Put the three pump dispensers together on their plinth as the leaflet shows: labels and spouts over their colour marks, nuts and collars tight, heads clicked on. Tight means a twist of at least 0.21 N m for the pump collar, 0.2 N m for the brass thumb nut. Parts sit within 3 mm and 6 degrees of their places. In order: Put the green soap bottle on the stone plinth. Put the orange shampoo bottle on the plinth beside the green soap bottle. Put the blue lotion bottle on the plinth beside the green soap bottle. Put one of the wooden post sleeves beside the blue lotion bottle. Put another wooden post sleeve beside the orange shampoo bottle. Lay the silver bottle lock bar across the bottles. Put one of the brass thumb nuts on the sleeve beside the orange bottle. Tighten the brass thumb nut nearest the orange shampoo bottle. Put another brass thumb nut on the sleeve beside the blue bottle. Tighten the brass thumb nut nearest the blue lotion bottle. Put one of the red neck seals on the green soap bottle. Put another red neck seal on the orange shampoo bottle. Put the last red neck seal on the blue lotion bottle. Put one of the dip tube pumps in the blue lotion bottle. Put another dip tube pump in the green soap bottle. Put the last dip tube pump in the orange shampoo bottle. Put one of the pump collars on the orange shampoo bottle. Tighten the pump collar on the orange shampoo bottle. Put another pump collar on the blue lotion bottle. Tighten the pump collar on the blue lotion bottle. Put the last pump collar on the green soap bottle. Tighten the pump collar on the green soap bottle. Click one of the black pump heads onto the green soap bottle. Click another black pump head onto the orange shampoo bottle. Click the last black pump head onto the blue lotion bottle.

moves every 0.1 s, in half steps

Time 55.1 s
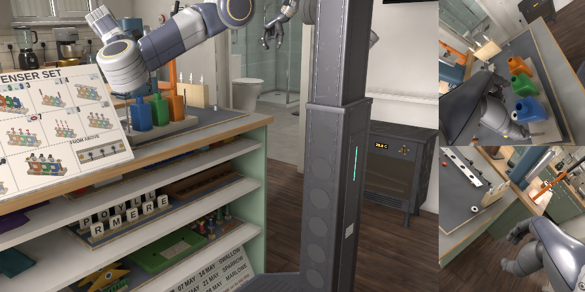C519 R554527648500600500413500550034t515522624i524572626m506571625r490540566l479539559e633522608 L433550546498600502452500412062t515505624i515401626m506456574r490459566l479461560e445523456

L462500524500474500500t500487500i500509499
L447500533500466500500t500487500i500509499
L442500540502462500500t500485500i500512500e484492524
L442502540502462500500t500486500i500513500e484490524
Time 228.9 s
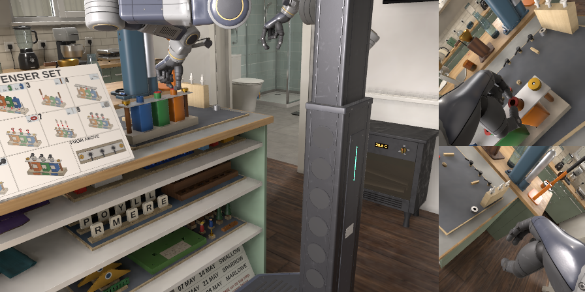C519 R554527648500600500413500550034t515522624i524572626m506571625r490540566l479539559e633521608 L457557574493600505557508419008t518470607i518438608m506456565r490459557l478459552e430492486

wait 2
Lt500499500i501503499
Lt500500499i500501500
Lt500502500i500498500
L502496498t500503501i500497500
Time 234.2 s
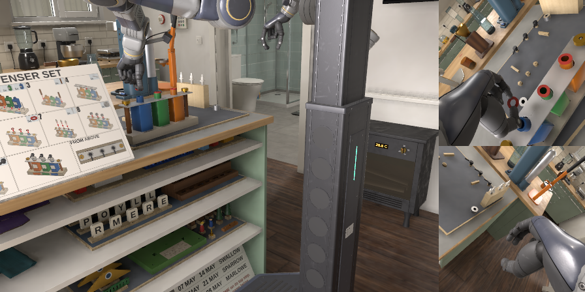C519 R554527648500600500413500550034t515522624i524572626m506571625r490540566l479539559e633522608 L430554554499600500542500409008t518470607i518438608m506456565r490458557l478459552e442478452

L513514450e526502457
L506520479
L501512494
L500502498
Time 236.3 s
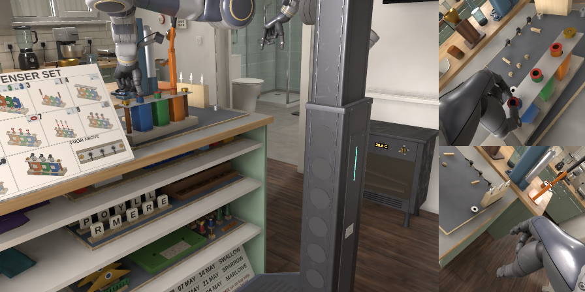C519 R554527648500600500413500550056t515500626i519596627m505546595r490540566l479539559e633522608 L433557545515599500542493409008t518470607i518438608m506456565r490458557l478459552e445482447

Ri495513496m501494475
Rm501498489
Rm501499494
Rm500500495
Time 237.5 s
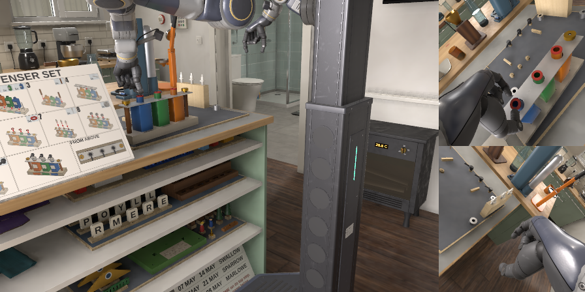C519 R533531650500600500412501548033t515515625i515582625m506543574r490540566l479539559e623519620 L432554545515599500542493409018t517477608i518431608m506456566r490458558l478459553e445481447

R410514509502498502500t500510500i500488500e438486546 L498438458500500504500m500501507r500501504l500502505
R412516506502496502500t500508500i500488500e436484542 L496432434501500506500m500500506r500500502l500500503
R412516504t500501499i500496499 L494438416501500506500i499499500m500500504r500500502
R410518507500498502500t501500500i500497500 L491446408501500506500r500500502l500500502
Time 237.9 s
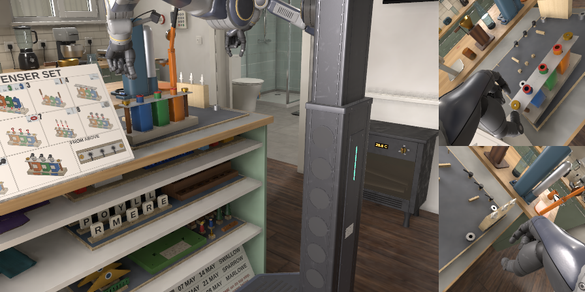C519 R513534652500600500411500546019t515523624i515571625m506543574r490540566l479539559e609517629 L430540530510599500542496410022t517479606i517428608m506457573r490459562l478459557e457476435

R408520507500496500500t500501500i500497500 L489450407501500506500m500500501
R422520507t501508499i501492499m500500498r500500499l500500499 L490460419501500506500r500500502e572506455
R446516505502498502500t500501500i500499500m500501500r500500501l500500501 L494474442m500500501r500500502e547514471
R464510505t500506499i500494499m500501500r500500499l500500499 L498482460498500502500l501500501e522558478
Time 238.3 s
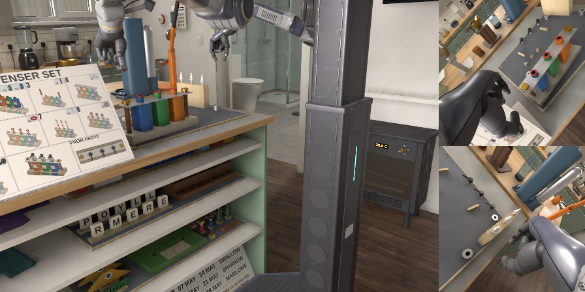C519 R498538653500600500410500544014t515526624i516567625m506543573r490540566l479539559e595516634 L428533515506600500543498410022t517479606i516427608m506457574r490459565l478460558e473478424

R470510503t499498501i499502501m500500502r500500501l500500501e486504503 L499482464498502504500e501632486
R470510503t500499500m500500501 L496484462500500504500r500501501e498650500
R460514504500498500500 L493482450500498502500l500501501e499630514
R438524506t500499500i500501500 L491474431498498504500e504620524
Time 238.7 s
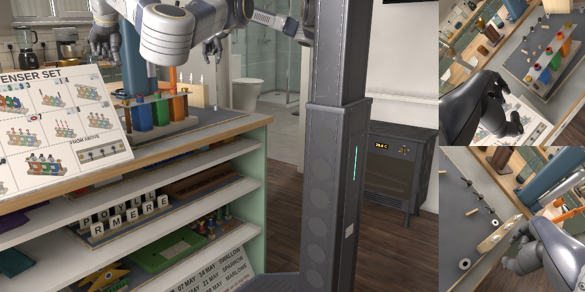C519 R491541654500600500410500543015t515526624i515568626m506543574r490540566l479539560e589515635 L427529507504600501543499410022t517479606i516427608m506457574r490460566l479460559e475507423

R432538507500498500500 L493472424499500506500e505600528
R448544503 L494480440498500504500e502560522
R472546503 L498488462e497528512
R492542501
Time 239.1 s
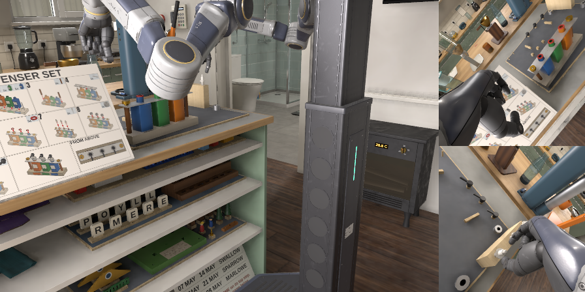C519 R479551656501600500409501542016t515525624i515568626m506544574r490540566l479539560e579517635 L425525494501600501543501410022t517479606i516427608m506457574r490460566l478461560e477522427

R502534500 L504496496
R504528500
R504520500
R502510500
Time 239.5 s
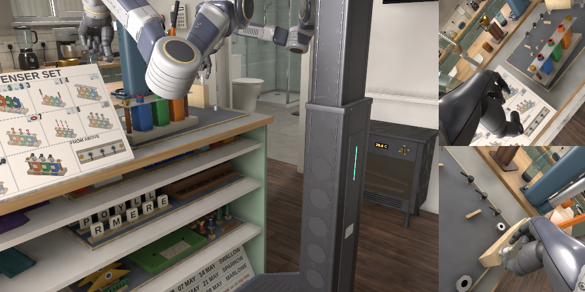C519 R479557656500600500410500543016t515525624i515568626m506544574r490540566l479539560e579521634 L425525494501600500543500410022t517479606i516427608m506457574r490460566l478461560e476522427

hold
hold
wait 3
R504498502 L502498502
L504498502500500502500
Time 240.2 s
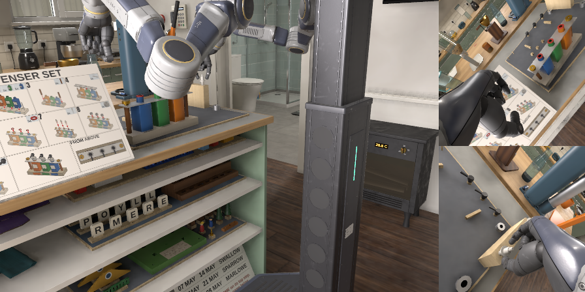C519 R479557656500600500409500543016t515525624i515568626m506544574r490540566l479539560e579521634 L425525494501600500543500410022t517479606i516427608m506457574r490460566l478461560e476522427

R504498502
hold
hold
R502500498500498500500
R502502498t500505500i500495500
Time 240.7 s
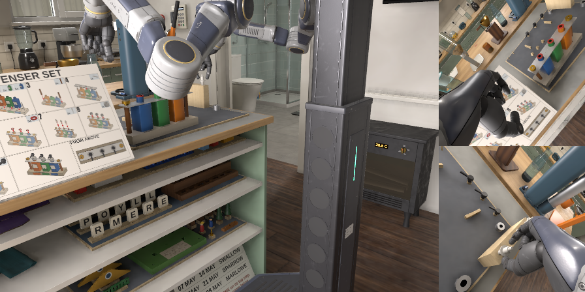C519 R480557656500600500409500542016t515525624i515568626m506544574r490540566l479539560e579521634 L425525494500600500543500410022t517479606i516427608m506457574r490460566l478461560e476522427

hold
Rt500505500i500494500
Rt500504500i500494500
Rt500504500i501494500
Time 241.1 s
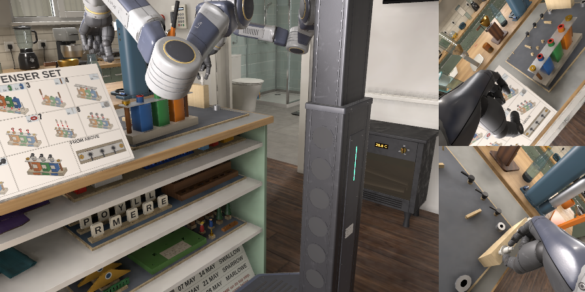C519 R480557656500600500409500542007t515531624i515562626m506544574r490540566l479539560e579522634 L425525494500600500543500410022t517479606i516427608m506457574r490460566l478461560e476522427

Rt500504500i501494500
Rt500504500i501494500
Rt500501499i500498499
Rt501506498i501493497m500500499r500500499l500500499
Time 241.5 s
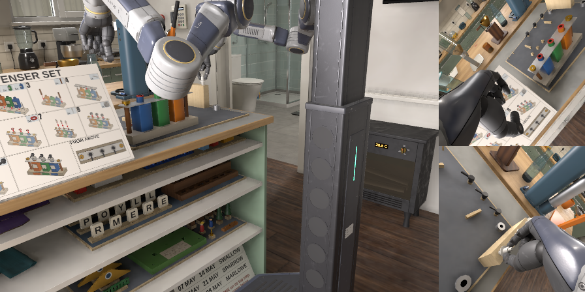C519 R479557656500600500409500542003t515533625i516558626m506544574r490540566l479539560e579522634 L425525494500600500543500410022t517479606i516427608m506457574r490460566l478461560e476522427

Rt501512496i502488495m500500497r500500497l501500497
R502496500t501515495i502486495
R502482500m500500497r500500497
R502462498m500500497r500500497l501500498
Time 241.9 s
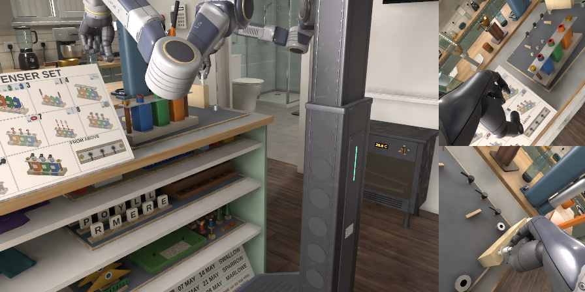C519 R480557656500600500409500542001t515534624i516557625m506544572r490540564l479539557e579521634 L425525494500600500543500410022t517479606i516427608m506457574r490460566l478461560e476522427

R502434498m500500497l500500498e495464513
R502410498m500500497r500500497l500500498e491452515
R502400500m500500497r500500497l500500498e487444515
R502404498e487444513
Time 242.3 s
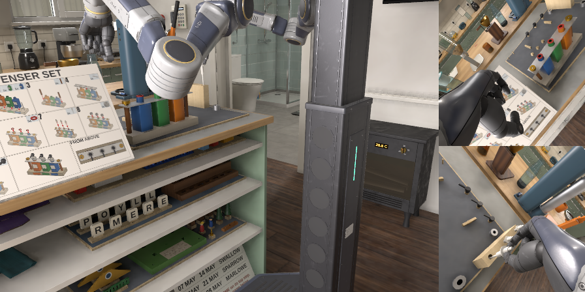C519 R479538656500600500409500542001t515535624i516557625m506544568r490540560l479539554e578511637 L425525494500600500543500410022t517479606i516427608m506457574r490460566l478461560e476522427

R497422486500498500500m500500497r500501497l500501498
R491442471500494500500
R481454444500490500500m500500497l500501498
R468462421500486500500
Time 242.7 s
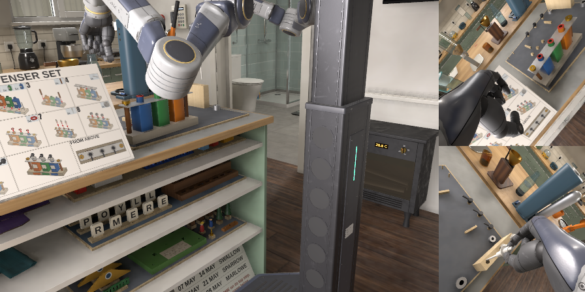C519 R478526652500600500408500539001t515535624i516557625m506544565r490541558l479540553e573504638 L425525494500600500543500410022t517479606i516427608m506457574r490460566l478461560e476522427

R463468407500482500500m500501498r500501499l500501499e460478498
R462474401500482500500e457476496
R460478401500482500500
R460480401500482500500t502513496r499501499
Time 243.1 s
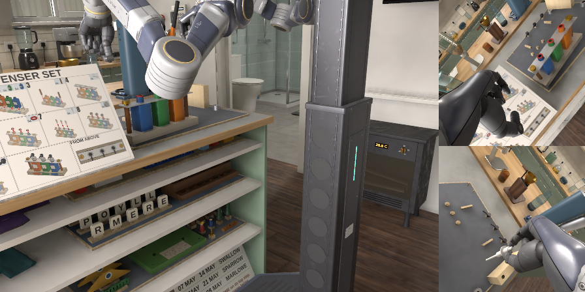C519 R468519629500600501403500525002t515535624i516557625m506545563r490541557l478541551e563499637 L425525494500600500543500410022t517479606i516427608m506457574r490460566l478461560e476522427

R462482401500482500500
R462484401500482502500e442486481
R462486401498482502500e440482478
R462488401498482500500e437480474
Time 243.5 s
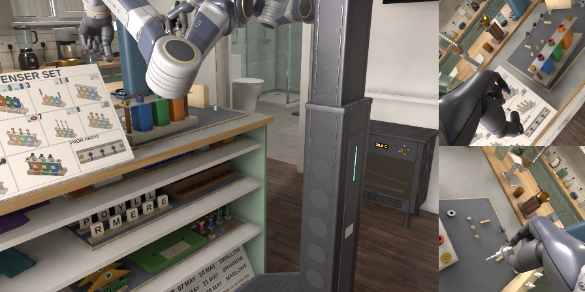C519 R459515607500600501401500512002t515534624i516557625m506545563r490542556l478541551e550496633 L425525494500600500543500410022t517479606i516427608m506457574r490460566l478461560e477522427

R462490401500482500500e435486468
R460490401500482500500e434488464
R460492401500482502500e440486462 L502498500
R462494401500482502500
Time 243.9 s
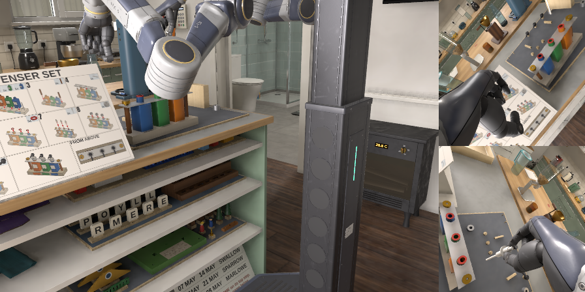C519 R449514585500600501400500498002t515534624i516557625m506545563r490542556l478541551e536492626 L425525494500600500543500410022t517479606i516427608m506457574r490460566l478461560e476522427

R464494401500482500500
R462498401500482500500
R462502401498482502500e444490443
R463504403498482502500
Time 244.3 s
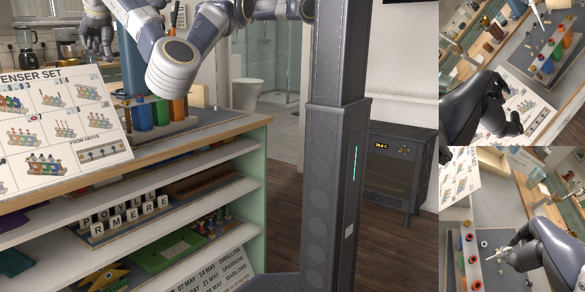C519 R440513563500600500401500484002t515534624i516557625m506545563r490542556l478541551e523490614 L425525494500600500543500410022t517479606i516427608m506457574r490460566l478461560e476522427

R465512409500484502500
R470522417500486500500
R481524446500490500500
R494524475
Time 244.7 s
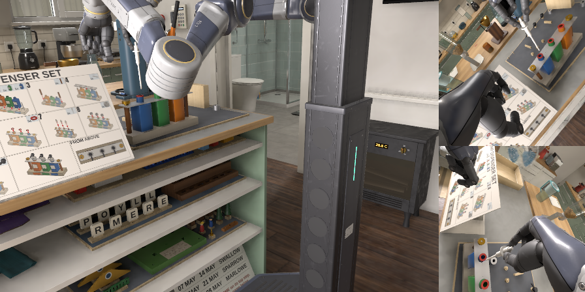C519 R433518546501600501403501474002t515534624i516557625m506545563r490542556l478541551e514491602 L425525494500600500543500410022t517479606i516427608m506457574r490460566l478461560e477522427

R501516494
R504504502498500502500
R504498502
hold
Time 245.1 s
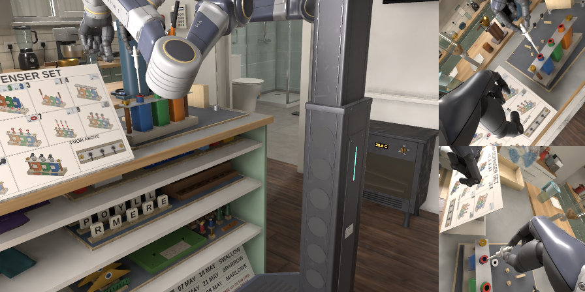C519 R433520545500600500404500474002t515534624i516557625m506545563r490542556l478541551e514493602 L425525494500600500543500410022t517479606i516427608m506457574r490460566l478461560e477522427

hold
R504498502496500502500
R505502506492500505500
R505512506
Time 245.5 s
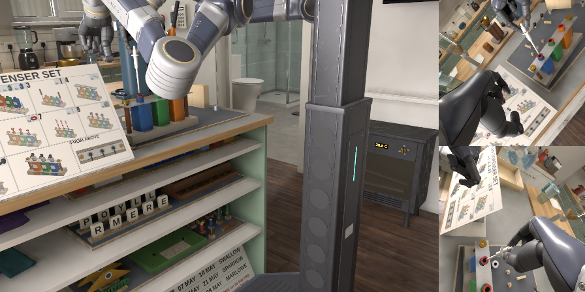C519 R433520545499600498404498474002t515534624i516557625m506545563r490542556l478541551e515494603 L425525494500600500543500410022t517479606i516427608m506457574r490460566l478461560e477522427

R504524502
R504534500
R504546500
R504562500
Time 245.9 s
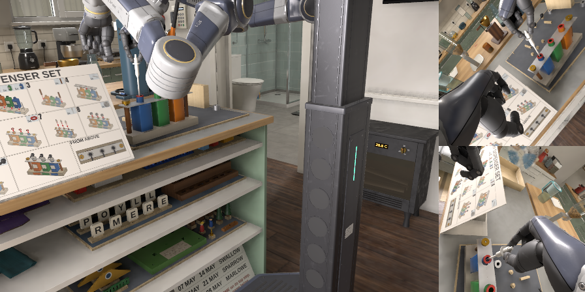C519 R433528546498600497404497474002t515534624i516557625m506545563r490542556l478541551e516499604 L425525494500600500543500410022t517479606i516427608m506457574r490460566l478461560e477522427

R504572502e506534503
R504566502
R502550502
R502538500
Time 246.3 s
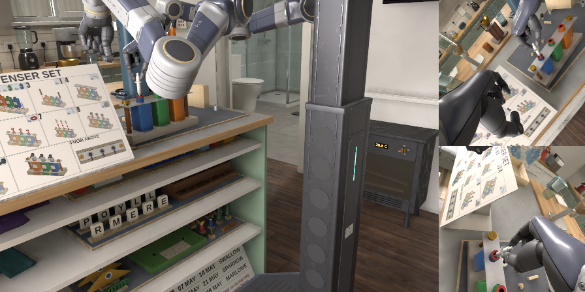C519 R433542546498600497404497474002t515534624i516557625m506545563r490542556l478541551e518506605 L425525494500600500543500410022t517479606i516427608m506457574r490460566l478461560e477522427

R504532500
R504528500
R504524500
R502522502500500500500
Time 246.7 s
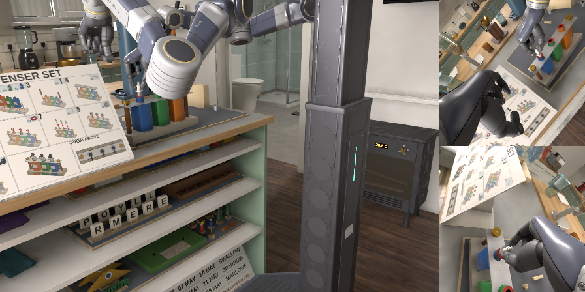C519 R433548546498600497404497474002t515534624i516557625m506545563r490542556l478541551e519510605 L425525494500600500543500410022t517479606i516427608m506457574r490460566l478461560e477522427

R504520500
R504512500
hold
hold
Rt501510497i502489496r500501500
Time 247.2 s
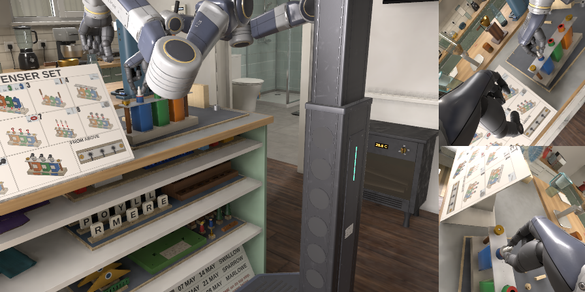C519 R433551546498600497404497474002t515534624i516557625m506545563r490543556l478541551e519512605 L425525494500600500543500410022t517479606i516427608m506457574r490460566l478461560e477522427

Rt500503499i500496499
Rt500499500i500501500r500499500
R502496500t500498500i500502500r500499500
R502482500t500497500i499503500
R504466502t500496500i499504500e494478503
R507454507t500494500i499508500m500498503r500499504l500499501e497474506
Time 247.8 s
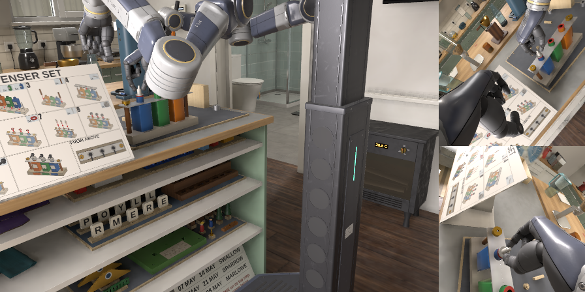C519 R433548546498600497404497474007t515531624i516560626m506545563r490542556l478541551e519509605 L425525494500600500543500410022t517479606i516427608m506457574r490460566l478461560e477522427

R510450521500502500500t500497500i499505499m500499503l501498505e501474512
R517458551500504500500t500496501i500506500m500499507r500499507l500499504e517480531
R526470580500506500500t500498500m500500504l500499503
R532478599500508498500r500500504l500500502
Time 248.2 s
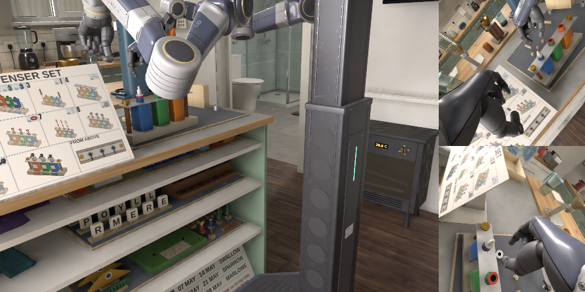C519 R436539556498600497403497476015t515526625i515567625m506544569r490540563l478540556e523506612 L425525494500600500543500410022t517479606i516427608m506457574r490460566l478461560e477522427

R532486605500508498500m500500502r500500502
R532492603502508500500m500500502r500500502l501500502
R532494601502508500500m500500502e550500543
R532496603502508498500m500500502l500500502e554500541
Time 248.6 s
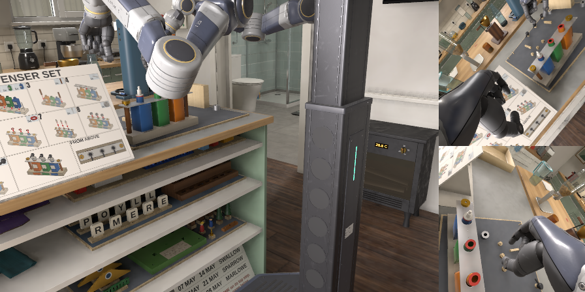C519 R442537579498600498402498483015t515526624i515568626m506543571r490540565l479539558e535507623 L425525494500600500543500410022t517479606i516427608m506457574r490460566l478461560e477522427

R532498605500510498500m500500502e554506535
R532500605500510500500m500500502e549506529
R532502603502508500500m500500502e549506525
R530502604502508500500e546506522
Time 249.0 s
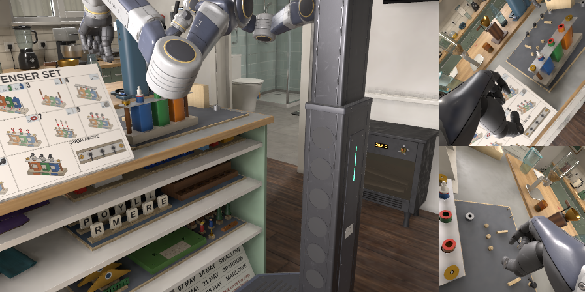C519 R448537599499600498401498489015t515526624i515568626m507543573r490540566l478540559e547509630 L425525494500600500543500410022t517479606i516427608m506457574r490460566l478461560e477522427

R530504604500508498500e542504518
R532506603502508498500e542504516
R532506605502508500500e537506512
R532508605502510500500e533502511
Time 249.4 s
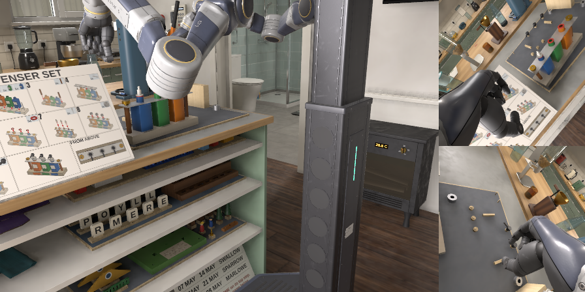C519 R455539625499600499400499495015t515526624i515568626m507543574r490540566l478540559e556510633 L425525494500600500543500410022t517479606i516427608m506457574r490460566l478461560e477522427

R532510603500510500500
R532512603502508500500
R532516603502508500500
R530518602502508500500
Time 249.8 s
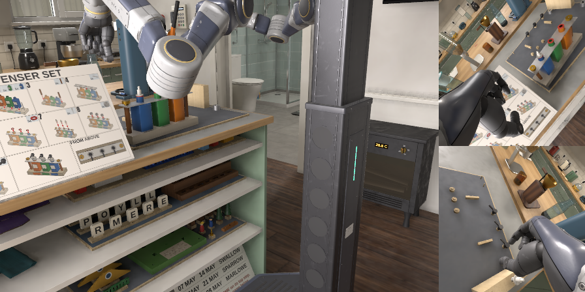C519 R461542648499600500400499502015t515526624i515568626m507543574r490540566l478540559e561511635 L425525494500600500543500410022t517479606i516427608m506457574r490460566l478461560e477522427

R529524598502508500500e504494504
R526532584500508500500
R522536564500506500500
R513540535502504500500
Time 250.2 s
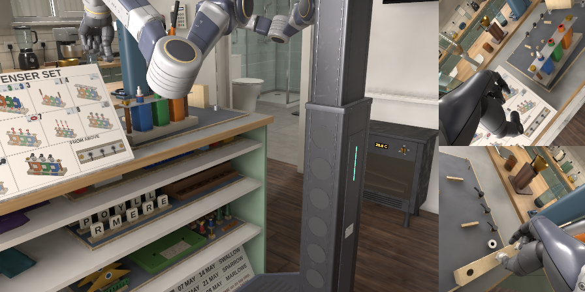C519 R467548667500600499400500507015t515526624i515568626m507543574r490540566l478540559e562511635 L425525494500600500543500410022t517479606i516427608m506457574r490460566l478461560e477522427

R505540510
R502536498
R502528498
R502516500
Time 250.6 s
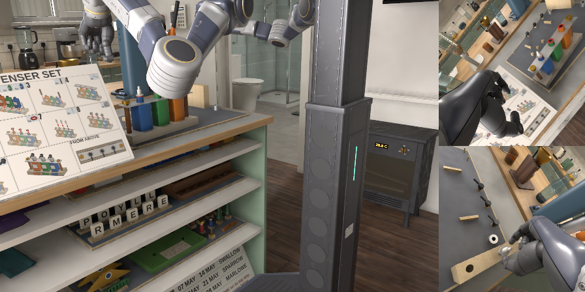C519 R467556668500600500400500508015t515526624i515568626m507543574r490540566l478540559e562515634 L425525494500600500543500410022t517479606i516427608m506457574r490460566l478461560e477522427

hold
hold
hold
Rt500504501i500494500l501499501
hold
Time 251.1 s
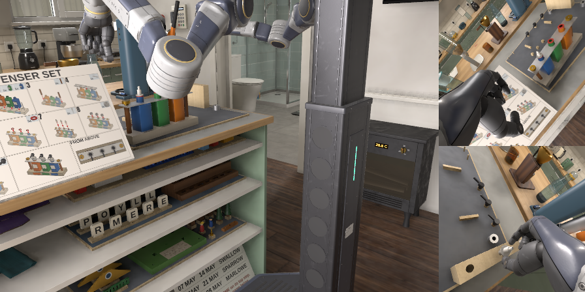C519 R467557668500600500400500508013t515527625i515566626m507543574r490540566l479539559e562515633 L425525494500600500543500410022t517479606i516427608m506457574r490460566l478461560e477522427

Rt500504500i500494500
Rt500506500i500494500
Rt500506500i501494500
Rt500505500i501494500
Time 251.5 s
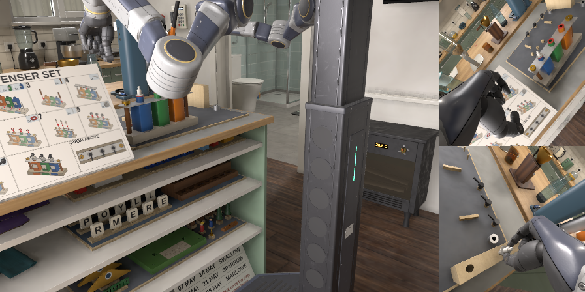C519 R467557668500600500400500508003t515533625i516559626m507543574r490540566l479539560e562515633 L425525494500600500543500410022t517479606i516427608m506457574r490460566l478461560e477522427

Rt500506500i501493500
Rt500505498i500495498
Rt501510497i502490496m500500498r500500498l500501498
Rt502515494i503485493m500500497r500500497l501500497
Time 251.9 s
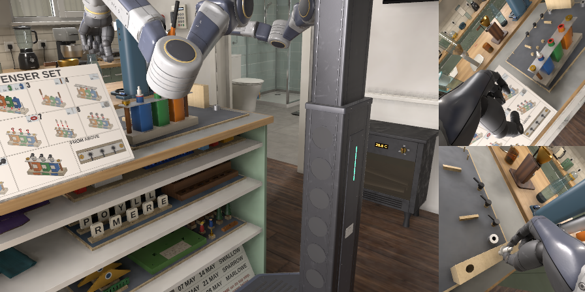C519 R467557668500600500400500508001t515534625i516557626m507543573r490540565l479539559e562515633 L425525494500600500543500410022t517479606i516427608m506457574r490460566l478461560e477522427

R504490500m500500497
R504474500t501516495i502485494m500500497r500500497l501500497
R502448498m500500497r500500497
R502420498m500500497l500500497
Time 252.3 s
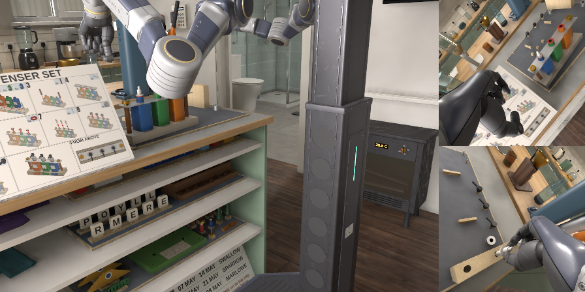C519 R467549668500600501400500508000t515535624i516557625m507543569r490540561l479539555e562513634 L425525494500600500543500410022t517479606i516427608m506457574r490460566l478461560e477522427

R502402500t502515495m500500497r500500497l500500498e491446511
R502400500e489442509
R501412490m500500497r500501497l500501498e490452505
R498432476e492466503
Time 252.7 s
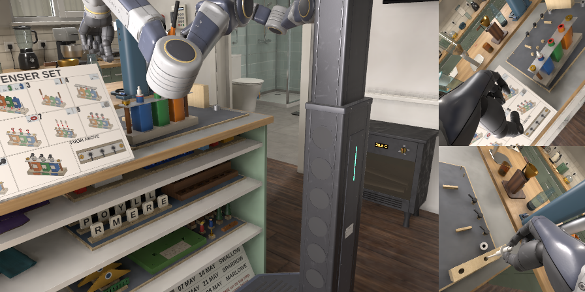C519 R467531667500600501400500508000t515535624i516557625m507544567r490540559l479539553e560502636 L425525494500600500543500410022t517479606i516427608m506457574r490460566l478461560e477522427

R493448452e498478502
R489460425m500501498r500501499l500501499e502486502
R485468405
R482474397
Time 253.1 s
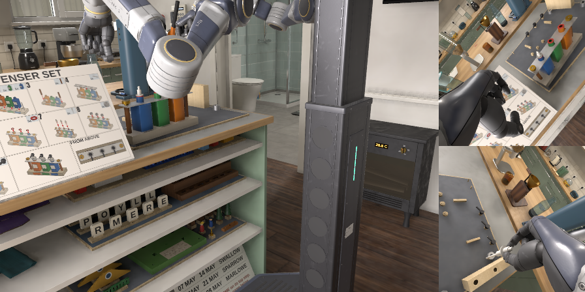C519 R463521650500600501400500508001t515535624i516557625m507545564r490541557l478541552e561498637 L425525494500600500543500410022t517479606i516427608m506457574r490460566l478461560e477522427

R482478395m500501499r499501499l500501499
R482482395e483492496
R482484395e477486494
R482486395e469484491
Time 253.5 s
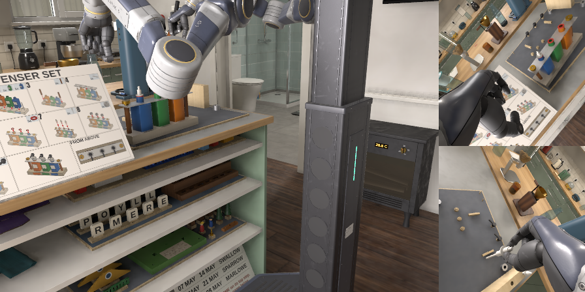C519 R459518627500600501400500509002t515535624i516557625m507546563r490542556l478542551e557497636 L425525494500600500543500410022t517479606i516427608m506457574r490460566l478461560e477522427

R482488395e463486488
R482490395e458490484
R482490395e456484482
R482492395
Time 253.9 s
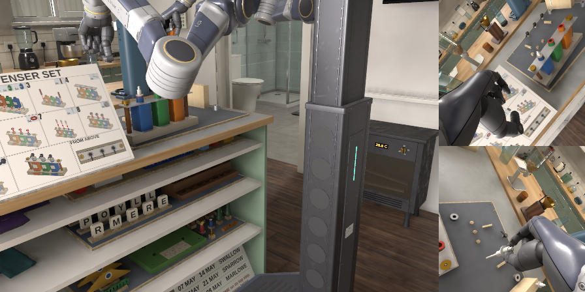C519 R454516604500600501400500508002t515535624i516557625m507546563r490542556l478542551e548493633 L425525494500600500543500410022t517479606i516427608m506457574r490460566l478461560e477522427

R482494395
R482494395
R484498395
R484500395e444486459
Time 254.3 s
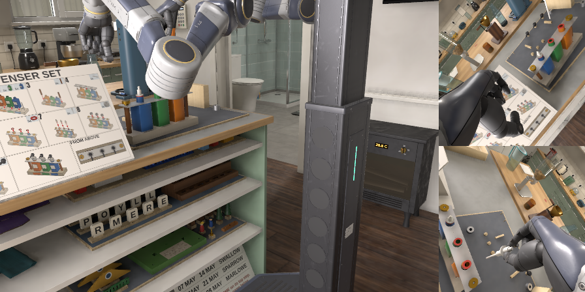C519 R449515581500600501400500508002t515535624i516557625m507546563r490542556l478542551e536491625 L425525494500600500543500410022t517479606i516427608m506457574r490460566l478461560e477522427

R482504397e445482455 Le496504504
R482508399e445488449
R488516419e458498458
R493518450
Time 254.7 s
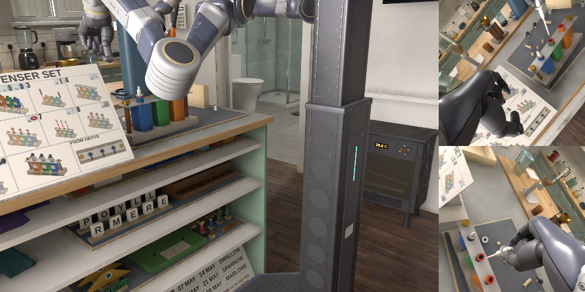C519 R445518561500600501400500508002t515535624i516557625m507546563r490542556l478542551e525488615 L425525494500600500543500410022t517479606i516427608m506457574r490460566l478461560e476522427

R500516478498500502500
R503508494
hold
hold
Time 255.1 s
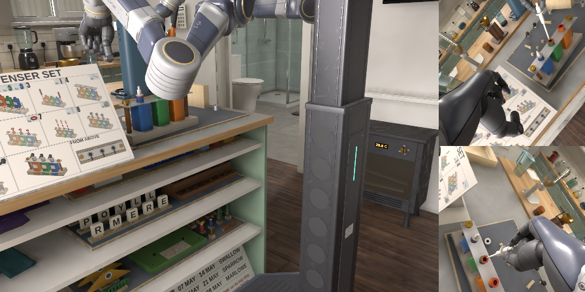C519 R445520560500600500400500508002t515535624i516557625m507546563r490542556l478542551e524489614 L425525494500600500543500410022t517479606i516427608m506457574r490460566l478461560e476522427

hold
R502500502500500498500
R502502504498500498500
R504512504498500498500
